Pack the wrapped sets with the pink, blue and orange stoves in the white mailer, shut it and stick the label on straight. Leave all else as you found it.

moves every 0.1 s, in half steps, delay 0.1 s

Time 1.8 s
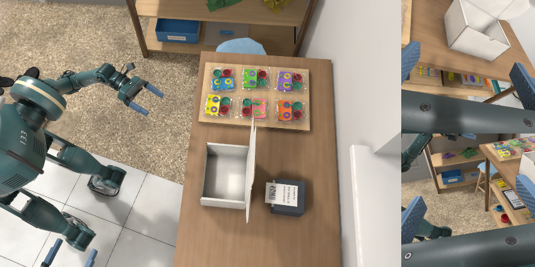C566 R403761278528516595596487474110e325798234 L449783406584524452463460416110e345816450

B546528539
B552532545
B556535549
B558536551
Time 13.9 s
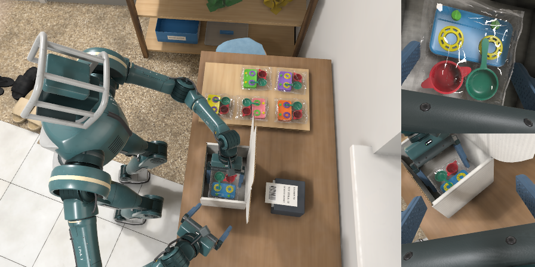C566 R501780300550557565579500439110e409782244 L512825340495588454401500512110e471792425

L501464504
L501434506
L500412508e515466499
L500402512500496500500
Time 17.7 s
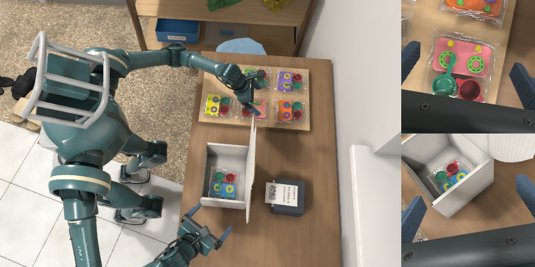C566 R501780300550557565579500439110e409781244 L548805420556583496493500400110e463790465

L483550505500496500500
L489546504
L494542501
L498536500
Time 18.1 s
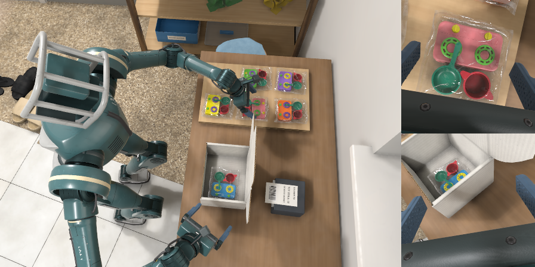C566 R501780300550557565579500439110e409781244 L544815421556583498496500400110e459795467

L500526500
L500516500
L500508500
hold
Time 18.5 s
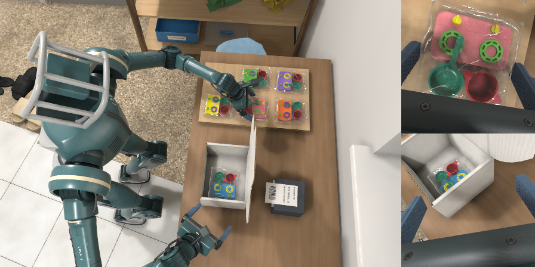C566 R501780300550557565579500439110e409781244 L544821421556583498495500400110e457797467

L500500500
L500498500500500500460
L500498500500500500460
L500500500500500500460
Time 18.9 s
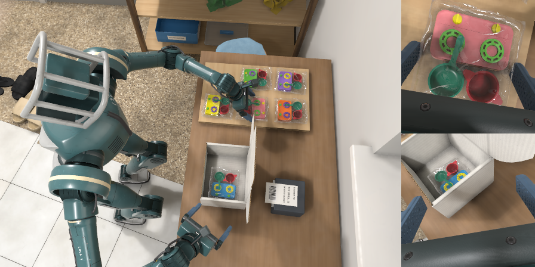C566 R501780300550557565579500439110e409781244 L544821421556583498495500400103e457797467

L500500500500500500490
L500500500500500500490
L500500500500500500490
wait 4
L500484500
L498466500
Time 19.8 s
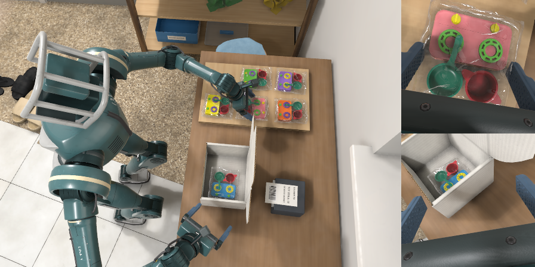C566 R501780300550557565579500439110e409781244 L544821421556583498495501400101e457797467

L490446498500506500500
L481436494500514500500
L465438491500522500500
L454448487500530500500
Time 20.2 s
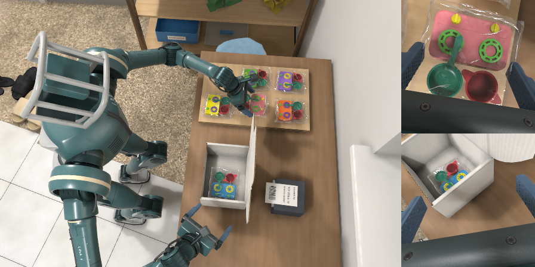C566 R501780300550557565579500439110e409781244 L541809421556583494489500401101e458794469

L446458483500536500500
L443464479500538500500
L445470469500538502500
L451476460500538502500
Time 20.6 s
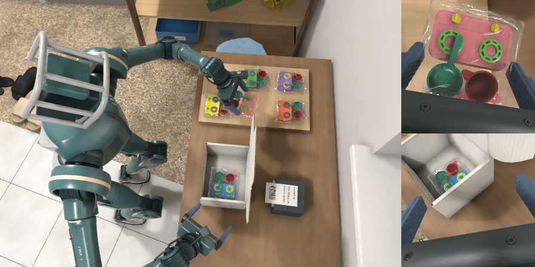C566 R501780300550557565579500439110e409781244 L530801416553583481464501407101e456791475

L455480448498540500500e503504494
L459484441498540500500
L459488437500540500500
L461488437500538500500
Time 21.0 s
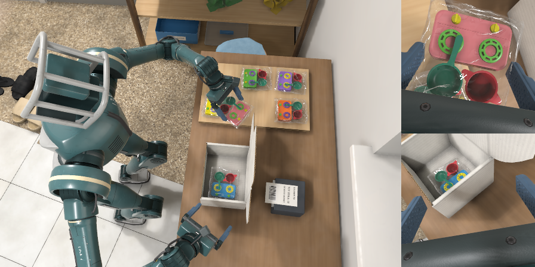C566 R501780300550557565579500439110e409782244 L521797405545583466439500421101e456791475

L459486437500538500500
L459486437500538500500
L466490436500538500500
L474492434498538500500
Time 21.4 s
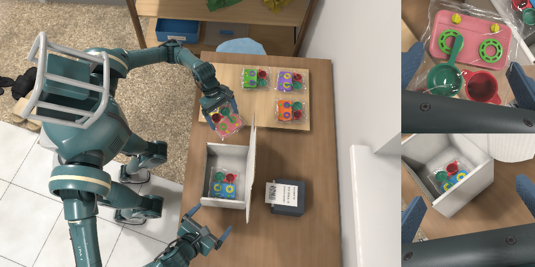C566 R501780300550557565579500439110e409781244 L513794392534583456420501440101e460790470

L485494432498538500500
L493496429498538500500
L498498428500538500500
L500500429500538500500
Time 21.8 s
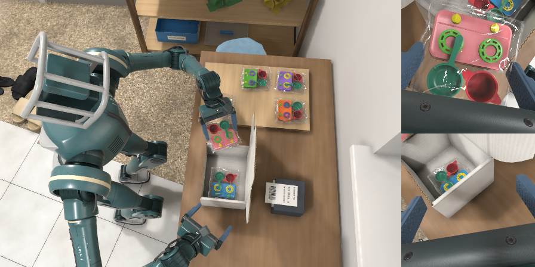C566 R501780300550557565579500439110e409781244 L510793377520583448406500465101e466789461

L502500429500538500500
L502500429498538500500
L502498429498536500500
L502500429498534500500e518486428
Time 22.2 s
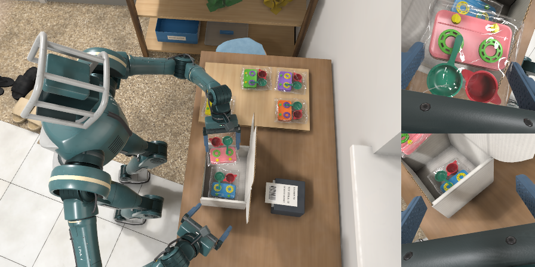C566 R501780300550557565579500439110e409781244 L511794362504583444400500492101e472786448

L502502425500528498500
L505506423500520498500
L506504436498510498500
L506504456498504500500
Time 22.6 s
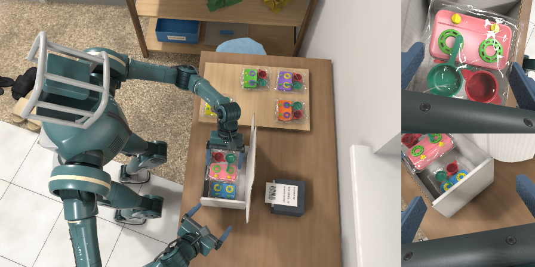C566 R501780300550557565579500439110e409781244 L511794346494583445401500511101e475782433

L504502478
hold
hold
hold
L498510498
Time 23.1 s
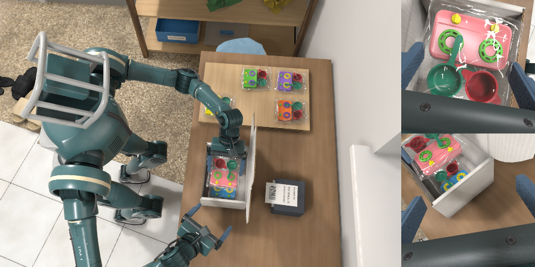C566 R501780300550557565579500439110e409781244 L512795342494583444401500512101e476781428

L495524493
L494546491
L496564491
L497572493
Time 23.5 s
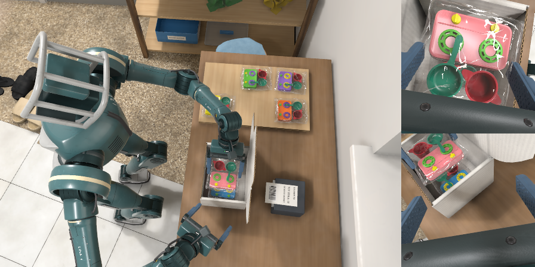C566 R501780300550557565579500439110e409781244 L511802341493583444401500512101e474785428

L498572498
L498564500
L500548500
L500530500
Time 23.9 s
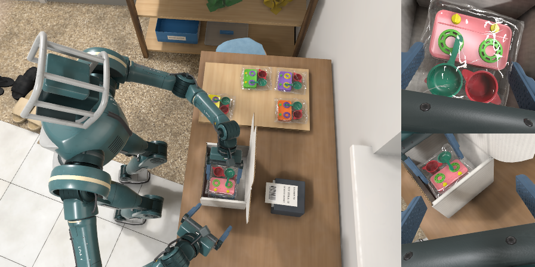C566 R501780300550557565579500439110e409781244 L511815340493583445401500512101e472790429

L500516500500498500510e494514497
L502506500
L500502500500500500500
hold
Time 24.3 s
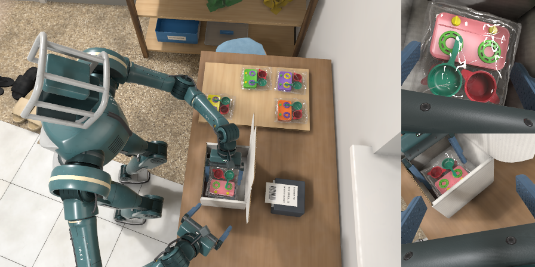C566 R501780300550557565579500439110e409782244 L511819340494583444401500511110e471793428

hold
hold
L500484502
L499464504
L501436506
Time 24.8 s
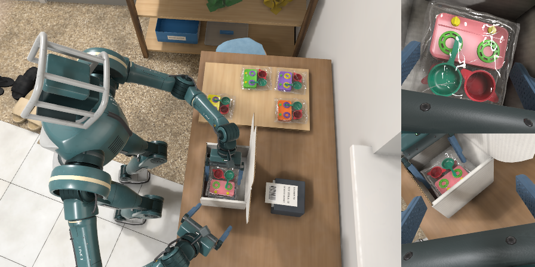C566 R501780300550557565579500439110e409782244 L511817341494583445401500511110e471793429

L502418511
L501416525500494500500
L500428541500486500500
L502450564498476500500
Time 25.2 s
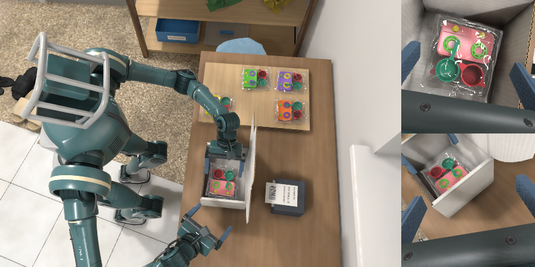C566 R501780300550557565579500439110e409782244 L511801344496583444400500508110e474786430

L503472580498470500500e488514571
L502486592498466500500e478522579
L502490594498464500500e474520582
L508494595498462498500e470516582
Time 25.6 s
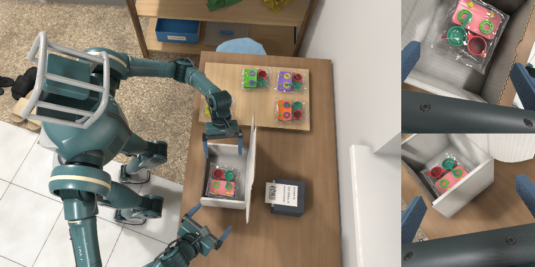C566 R501780300550557565579500439110e409781244 L511795361509582443401501486110e472788444

L514498594498462498500
L522504594498462500500
L529510593498462500500
L535512592498462500500
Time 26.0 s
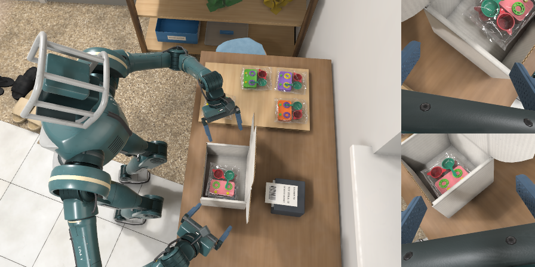C566 R501780300550557565579500439110e409781244 L515795384528580447410502456110e463791464

L537512593498464498500
L537514593498464498500
L539514591498462500500
L545512584498462500500
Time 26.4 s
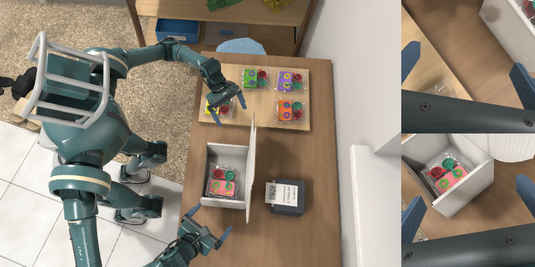C566 R501780300550557565579500439110e409781244 L522797401541579454423503436110e457791473

L551514571498462498500
L568514550498462498500
L582514528498462500500
L594512510498462498500
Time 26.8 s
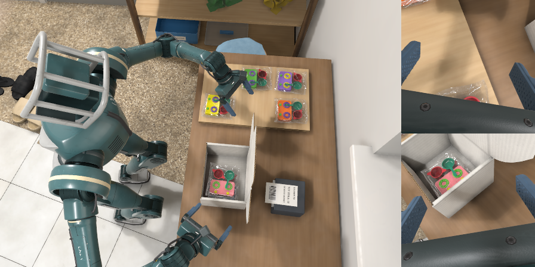C566 R501779300550557565579500439110e409781244 L536800415554578467446502416110e455791476

L599514503498462498500
L600514501498462498500
L598512501498462498500
L595512502498462498500
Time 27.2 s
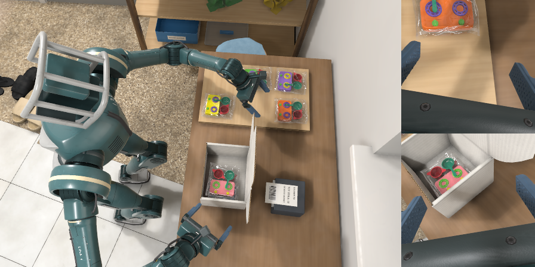C566 R501780300550557565579500439110e409781244 L554802416561577480468501405110e462790467

L587512501498466498500
L567508501498474498500
L545504499500482498500
L523502498
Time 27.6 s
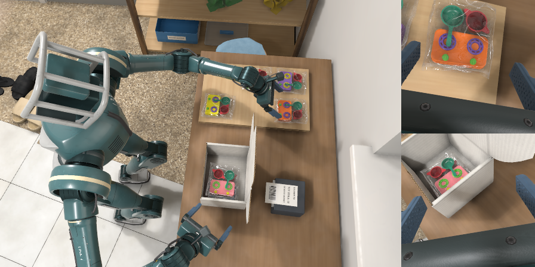C566 R501780300550557565579500439110e409781244 L570805417565576493490500401110e470786454

L507500497500498498500
hold
hold
hold
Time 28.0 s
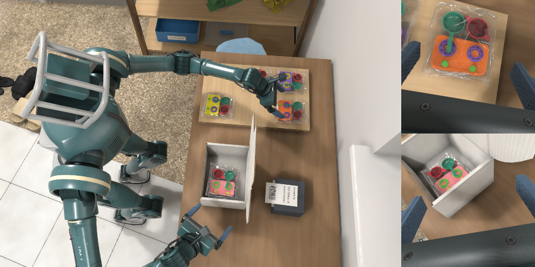C566 R501780300550557565579500439110e409781244 L572805417565575495492500400110e471785452

hold
hold
L500500498
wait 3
L510506500
L522514502
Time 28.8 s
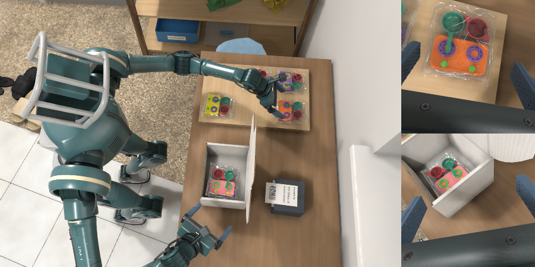C566 R501780300550557565579500439110e409781244 L572805417565575495492500400110e471785452

L538526503500498500500
L548534503
L546540503
L536542501500498500500
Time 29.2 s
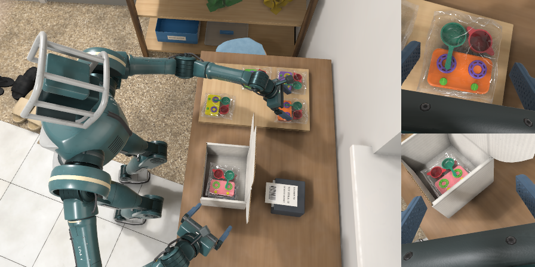C566 R501780300550557565579500439110e409781244 L580810418565576495493500400110e474782446

L520542500
L508540500
L502532502
L500522500
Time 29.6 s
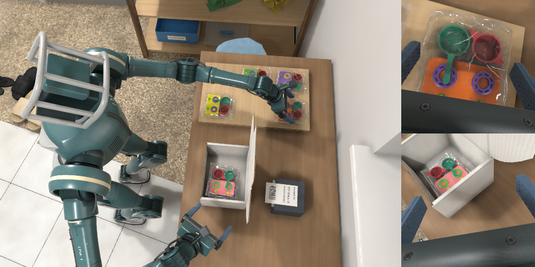C566 R501780300550557565579500439110e409781244 L584819418565576495493500400110e475781439

hold
hold
L500500500
L500500502500500500460
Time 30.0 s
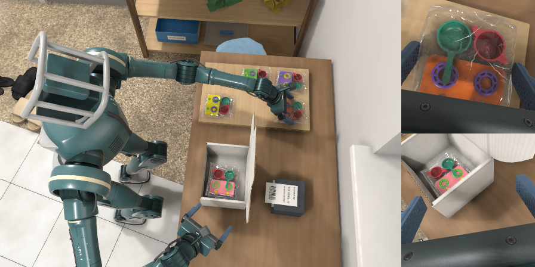C566 R501780300550557565579500439110e409781244 L584821418565576495493500400110e475782439

L500500502500500500460
L500500500500500500460
L500500500500500500490
L500500500500500500490
L500500500500500500490
